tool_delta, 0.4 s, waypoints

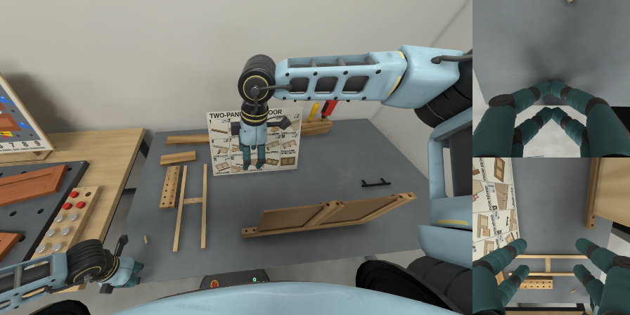R 40 358 295, 0 100 0, 12 0 -99, 56, tips 19 -36 131, 19 36 131, -19 36 131, -19 -36 131. L -340 647 18, 1 99 -11, 99 0 11, 0, tips 19 5 130, 19 -7 130, -19 -5 131, -19 7 131. Base. Camera 663, 0 78 63, 100 0 0

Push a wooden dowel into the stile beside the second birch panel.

R500500500500500500501t500500500i500500500m500500500 L515502490499500492500t500500499i500503498m500504498r500495498 B500500500
